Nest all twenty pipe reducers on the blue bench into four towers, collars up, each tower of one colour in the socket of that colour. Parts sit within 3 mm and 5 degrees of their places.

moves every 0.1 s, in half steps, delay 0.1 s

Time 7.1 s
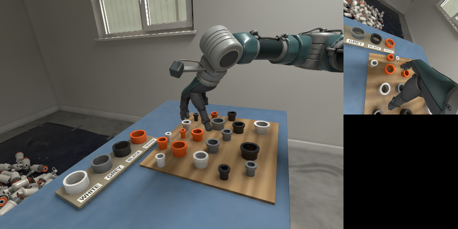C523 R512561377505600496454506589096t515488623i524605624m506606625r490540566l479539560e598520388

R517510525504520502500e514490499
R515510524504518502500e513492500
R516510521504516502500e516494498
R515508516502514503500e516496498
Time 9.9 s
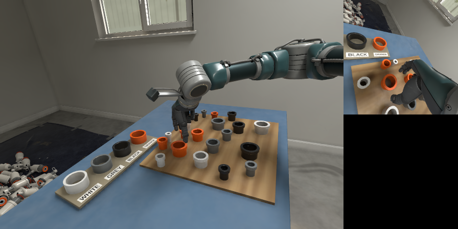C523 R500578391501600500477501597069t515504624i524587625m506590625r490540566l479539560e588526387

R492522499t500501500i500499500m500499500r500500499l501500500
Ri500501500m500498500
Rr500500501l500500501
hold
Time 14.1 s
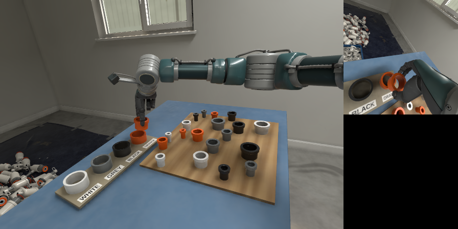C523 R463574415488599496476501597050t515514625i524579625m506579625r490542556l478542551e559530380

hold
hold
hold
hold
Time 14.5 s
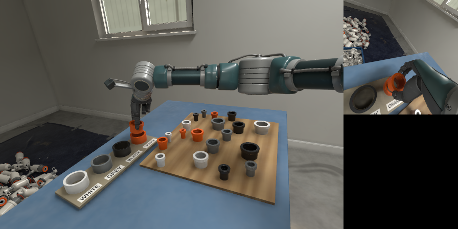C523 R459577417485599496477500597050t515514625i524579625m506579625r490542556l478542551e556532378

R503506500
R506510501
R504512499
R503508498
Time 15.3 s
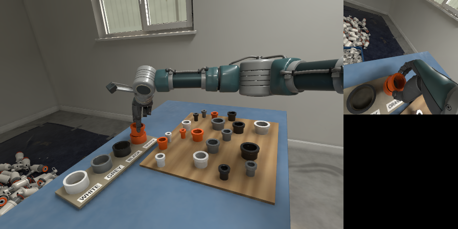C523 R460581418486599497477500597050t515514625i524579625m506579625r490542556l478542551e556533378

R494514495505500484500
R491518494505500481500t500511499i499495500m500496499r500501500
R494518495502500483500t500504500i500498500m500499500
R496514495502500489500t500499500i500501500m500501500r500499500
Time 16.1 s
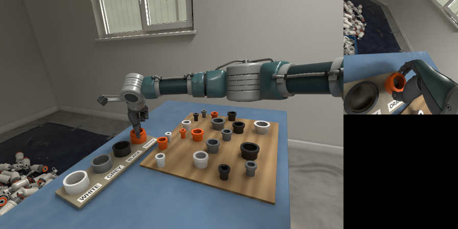C523 R459587417502600500477501597054t515512625i524581625m506581625r490542556l478542551e546534372

Rt500495500i500505500m500505500r500498503
Rm500504500r500499506l501498505
R502494499r500499504l501499503
R503476498r500500503l501499506
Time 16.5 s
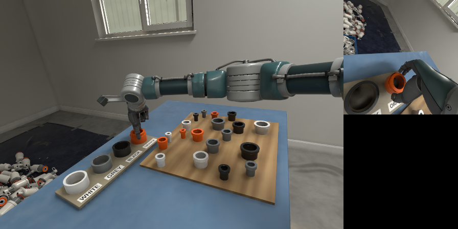C523 R459587417502600500477501597064t515507625i524586625m506586625r490540559l478541552e546534372

R508456494r500500502e504478509
R535446483500506500500r500500502l500499504
R569452472502514499500i500501500m500501500r500500502l500500502
R593468464500518500500r500500502
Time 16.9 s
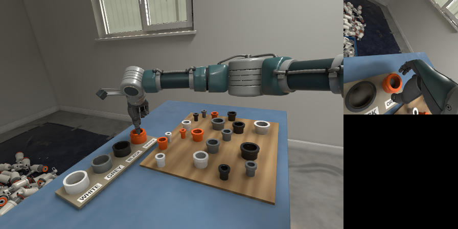C523 R461580416502600500478500598065t515507625i524586625m506586625r490540563l478539558e549530375

R601484461500520500500r500500502l501500501
R604494459500520500500r500500502
R603498457499520498500
R606500457497520500500e580486522
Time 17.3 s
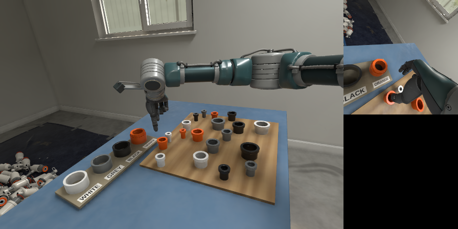C523 R481576409501600501491499600066t515506625i524587625m506587625r490540565l479539560e567530383

R606500457499520498500e579482518
R606500457499520498500e575482513
R603500457499522498500e573478510
R604500459499522498500
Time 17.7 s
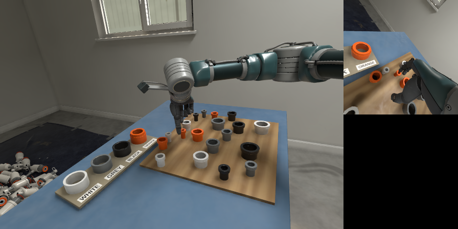C523 R502576401501600501505499600066t515506625i524587625m506587625r490540566l479539560e584527387

R604498459499520498500
R604498459499520498500
R604500459500520500500
R604500459500520500500
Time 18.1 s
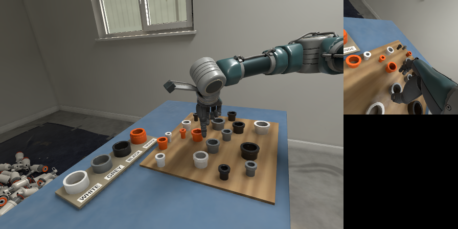C523 R523576393501600501520499598066t515506625i524587625m506587625r490540566l479539560e599521388

R603504457497520500500
R600510459499520498500
R592518463499520498500
R568526471500514500500
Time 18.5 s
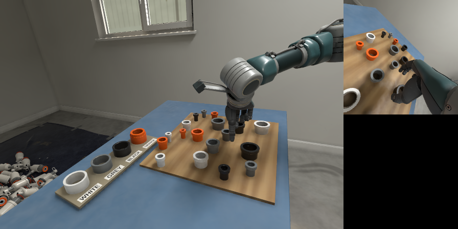C523 R544577385500600501533499594066t515506625i524587625m506587625r490540566l479539560e613514385

R541530481500508500500
R518522491499504498500
hold
hold
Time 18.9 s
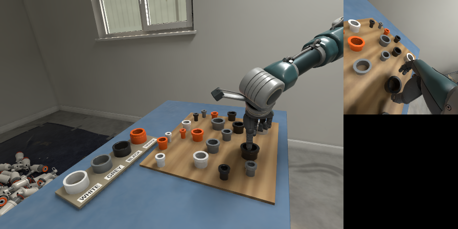C523 R554582381500600500540500592066t515506625i524587625m506587625r490540566l479539560e619510384

hold
R500514497
R501526494
R501532494
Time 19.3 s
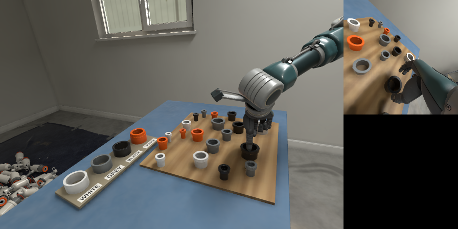C523 R554583381501600500540500592066t515506625i524587625m506587625r490540566l479539560e618511384

R499528496t500502500i500497500m500497500
R500518497t500508500i500491500m500492500
R500508497t500511500i500488500m500488500
Rt500511500i500489500m500489500
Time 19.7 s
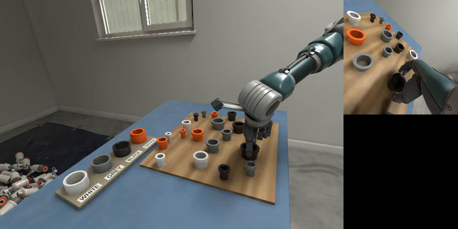C523 R554589381501600500540500592060t515509625i524584625m506584625r490540566l479539560e616512385

Rt500498500i499500500m500498500
Rt500504499i499499499l500500499
Rt500510499i499497500m500498499r500500497l500500497
Rt501515498i500494499m500495498
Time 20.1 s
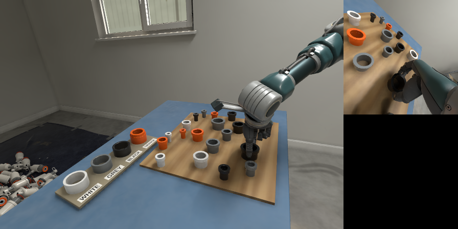C523 R554589381501600500540500592052t515512624i523579625m506579626r490540566l479539559e616512385

Rt501513499r500500497
R502486499t501514498i500492499m500492498r500500497l501501497
R502466499
R494440499m500493499r500500497
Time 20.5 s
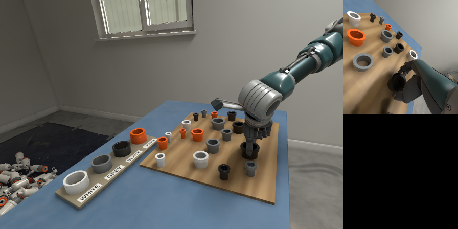C523 R554588381501600500540500592050t515514624i524578625m506578625r490540562l479540556e616512385

R480422500501496502500r500501497l500500498
R454426505501492502500
R423450511501486502500r500501497l500500498
R398474515501482504500
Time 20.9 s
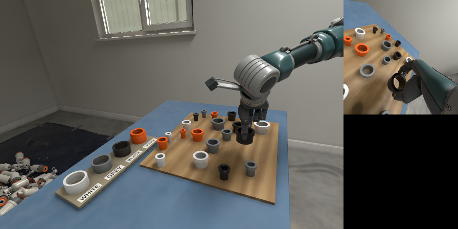C523 R548573382500600501537500593050t515514624i524578625m506578625r490541559l479540553e617511384

R389488516502482506500
R392494517502482506500r500501499l500501499
R394496515504480505500e425532507
R394498515502480506500
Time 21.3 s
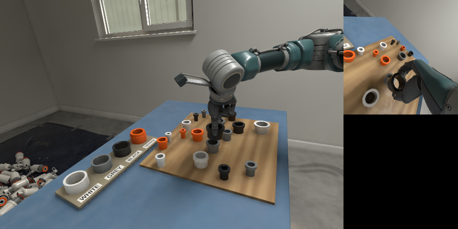C523 R525571385497600501524500597050t515514624i524578625m506578625r490541557l478541552e601520388

R391498515502480506500r499501499l500501499
R392498517502480506500
R392496517502482506500
R392496517502482506500
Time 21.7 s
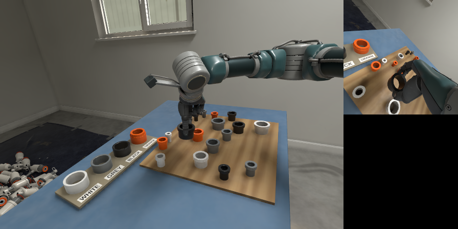C523 R502571389494600500510500599050t515514624i524578625m506578625r490542556l478542551e585526387

R392498517502480506500e428512484
R392498517502480506500e431506482
R392496517502480509500e429504479
R390498518502480509500
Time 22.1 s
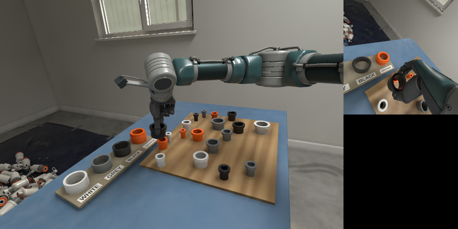C523 R480570392491600499497500600050t515514624i524578625m506578625r490542556l478542551e569529384

R392500519500482507500
R395504517500482507500
R399514516502482506500
R421526512502484506500
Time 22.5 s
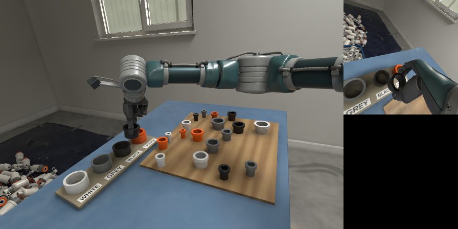C523 R454572396487599497482501598050t515514624i524578625m506578625r490542556l478542551e550531375

R452536506
R481532505502496503500
hold
R502504499
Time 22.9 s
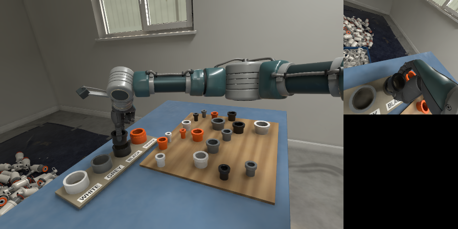C523 R448577398486599497477500597050t515514624i524578625m506578625r490542556l478542551e545533371

hold
Rt502514498i499492499r500501500
hold
hold
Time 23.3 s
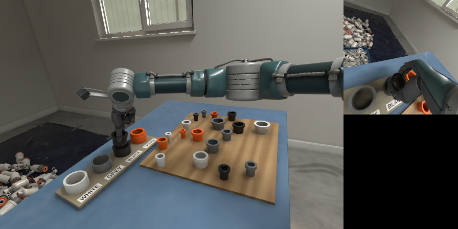C523 R448578398485599497477500597049t516514624i524578625m506578625r490543556l478542551e545533371

R502504499501500502500
R502510499
R503512500
R504508499
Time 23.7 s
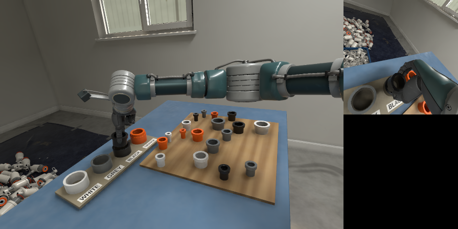C523 R447579398485599497477499597049t516514624i524578625m506578625r490543556l478542551e545534371

R506506498e501496502
R505504496502500499500
R503504498502500493500
R499506496503500490500
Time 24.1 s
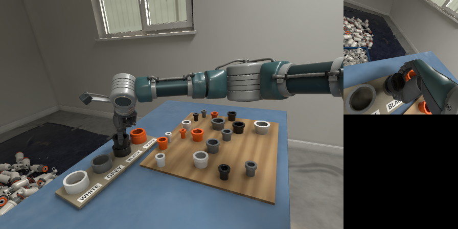C523 R448581398486599498477499597049t516514624i524578625m506578625r490543556l478542551e546534372

R494512495504500485500t500513499
R492518496504500482500t500510499i499494499m500495499
R494520495504500485500t500503500i500498500m500498500
R498516497503500490500t501500500i500501500m500501500
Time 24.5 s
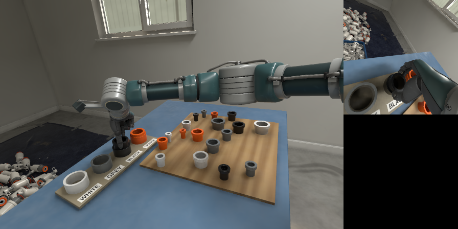C523 R447585398497600500477499597050t516513624i524578625m506578625r490543556l478542551e540533367

R500508497t500499500i500502500m500502500
Rt500499500i500502500m500502500
R503500498t500498500i500502500m500502500
Rt500495500i500505500m500506500r500499501l500499501
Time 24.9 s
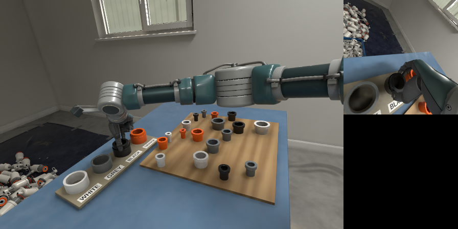C523 R447586398500600501477499597054t516511624i524581625m506580625r490543556l478542551e537534365

Ri500506500m500507500r500500503
Rt499497500m500505500r500499504l501498505
Rr500497504l501499503
R502494496r500498506l501499506
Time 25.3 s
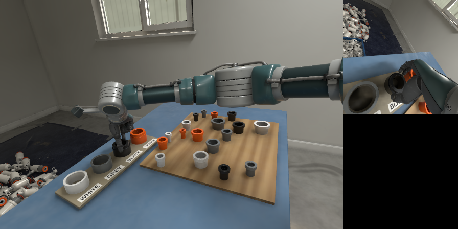C523 R447587398500600501477499597064t516507624i524586625m506586625r490542559l478540554e537534365

R503474498r500500504
R511452502r500500504l500499504
R545446513500498500500
R581454527500496500500m500501500
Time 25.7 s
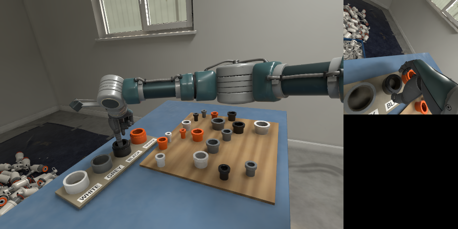C523 R448581398499600501477499597065t515507624i524587625m506586625r490540565l478539559e538532366

R606472537500494500500r500500501
R612486538500494500500l501500500e612490561
R613496537499494498500e611488551
R612498535499494498500e614484541
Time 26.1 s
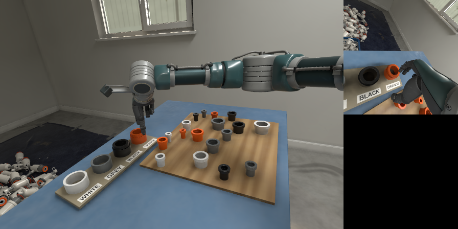C523 R469576406499600502473498596065t515507624i524587625m506587625r490540566l479539559e558530379

R612500538499494498500
R613500540499494498500
R612498538499494498500
R613498537499492498500
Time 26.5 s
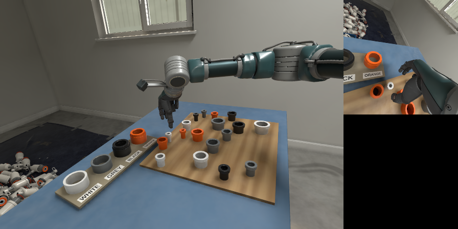C523 R492576415500600501469499595065t515507624i524587625m506587625r490540566l479539559e582526387

R612498538
R612498538498494501500
R612498538498494501500
R612502538499494498500
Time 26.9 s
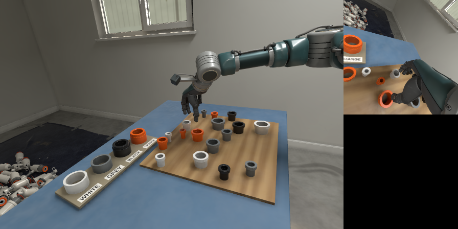C523 R515576423499600501464499593065t515507624i524587625m506587625r490540566l479539559e605518387

R608508536499494498500
R598516533500494500500e569466475
R577526525500496500500e550478480
R549530515500498500500
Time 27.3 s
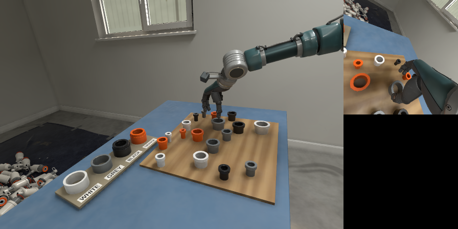C523 R536578431500600500460500592065t515507624i524587625m506587625r490540566l479539559e622509382

R522522506
R506508501
hold
hold
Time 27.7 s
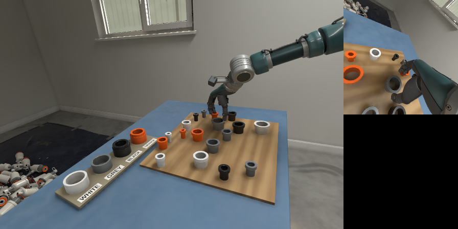C523 R540582433500600500460500592065t515507624i524587625m506587625r490540566l479539559e625507381

R500512497
R500526497
R500532497
R500528497t500503500i500497500m500497500
R499516496t500509500i500491500m500492500
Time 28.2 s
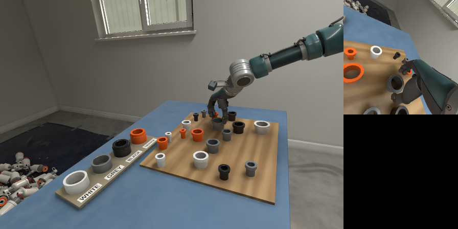C523 R540587433500600500460500592065t515507624i524587625m506587625r490540566l479539559e624508382

R500508497t500512500i500488500m500488500
Rt500511500i500489500m500488500
Rt500503500i499499500m500500499
Rt500509499i499498500m500500499r500500497l500500498
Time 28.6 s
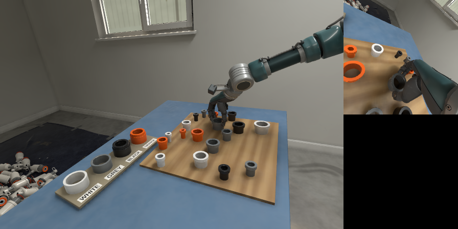C523 R540589433500600500460500592051t515513625i524578626m506579626r490540566l479539559e623508382

Rt501514498i499497499m500498498
Rt501512498i499495499m500496499r500500497l501500497
Rt501513498i499491499m500492499r500500497l501501497
hold
R500500497r500500497l500500498
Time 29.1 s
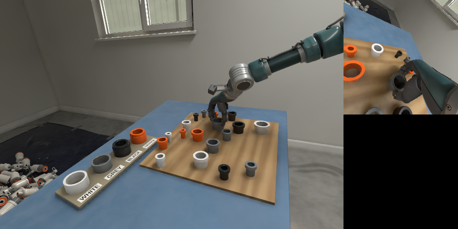C523 R540589433500600500460500592050t515515624i524580625m506580625r490540562l479540556e623508382

Rr500500497l500500498
hold
Rm500494499r500501497l500501498
hold
R500486497
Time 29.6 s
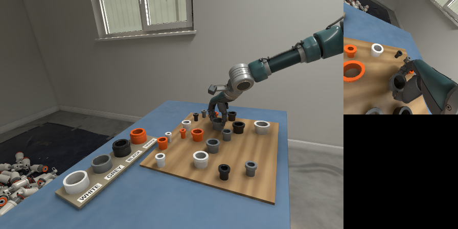C523 R540589433500600500460500592050t515514624i524579625m506579625r490541558l479540553e623508382

R500462497r500501499l500501499
R492436493
R475418484
R448426471500500503500r499501499l500501499
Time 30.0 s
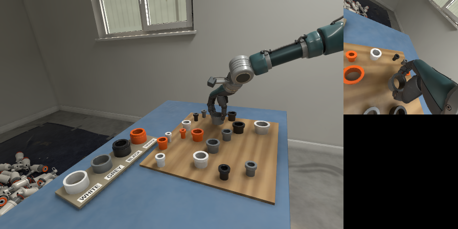C523 R539581432500600500460500592050t515514624i524579625m506579625r490542557l478541552e625507381

R420452458498500504500
R400478448498500504500
R394490443498500504500
R394494443498500504500
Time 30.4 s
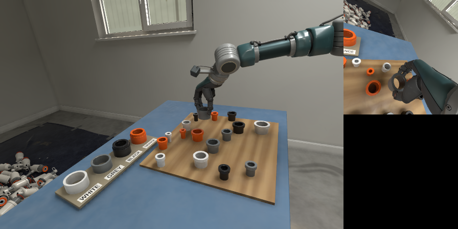C523 R522572423498600499460500592050t515514624i524579625m506579625r490542556l478542551e618511384

R395496444498500504500
R396496443498500504500
R398496445499500506500
R396496443e402530499
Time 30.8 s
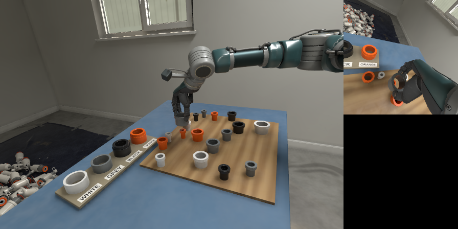C523 R500571412495600497460500592050t515514624i524579625m506579625r489542556l478542551e600521388

R396498443499502506500e401530492
R395494444e396524486
R398498445498500504500
R396494446499500506500
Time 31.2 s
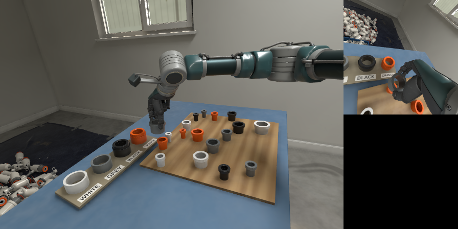C523 R478571400492600497461500592050t515514624i524579625m506579625r489542556l478542551e579527386

R398496445499500506500
R396496443499500506500
R396498443
R399504443499502506500
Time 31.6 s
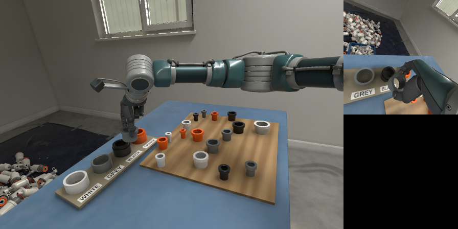C523 R456570389489599495461500592050t515514624i524579625m506579625r489542556l478542551e558531379

R402512447
R422524456499500506500
R451536472e457508463
R482534489
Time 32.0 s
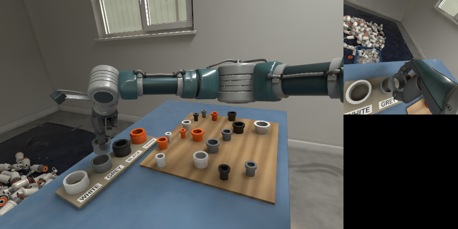C523 R437574379486599494461500592050t515514624i524579625m506579625r489542556l478542551e539532367

R495516496
hold
R502498496
hold
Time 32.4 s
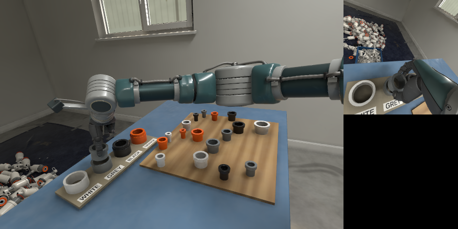C523 R436578378486599494461500592050t515514624i524579625m506579625r489542556l478542551e537533365

R503500498
R502506496501500502500
R502508496
R502510496
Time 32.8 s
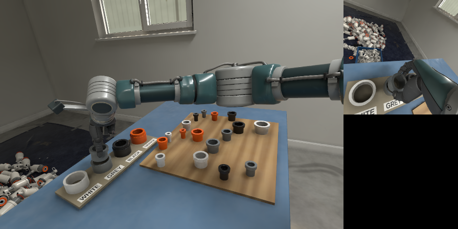C523 R436579378485599495461499592050t515514624i524579625m506579625r489542556l478542551e537534365

R503508498502502499500
R504506499
R504504499502500496500
R502504499502500493500
